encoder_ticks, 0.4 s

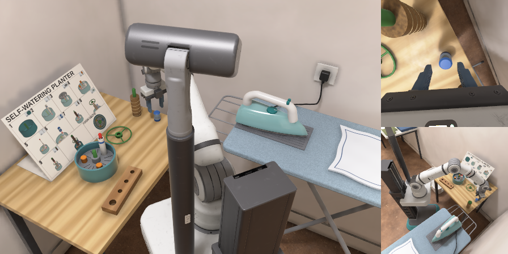R joints 3 52 79 0 50 -16, 700 -36 75, -1 1 -100, 21 -98 -1, 51. Torso joints 481. Base. Camera -537 329 1107, 68 -29 -67, -40 -91 -1
2086,2637,2944,2053,2619,1869,51,481,0,0,2048

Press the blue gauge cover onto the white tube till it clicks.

2088,2672,2945,2054,2583,1866,51,481,0,0,2048
